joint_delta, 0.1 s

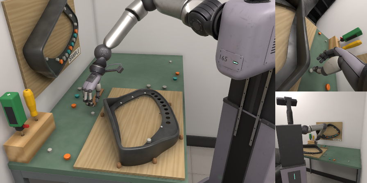R joints 154 79 -12 100 -52 -19 -45, 428 -373 70, 0 0 -100, 90 44 0, 21, tips 12 23 105, 20 56 105, 5 56 105, -9 34 55. Torso joints 805. Base. Camera 714 426 583, -46 -74 -49, -85 53 -1

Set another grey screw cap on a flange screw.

R286534715432557458385500t500499500i500500500m500500500r500500499 B500500500
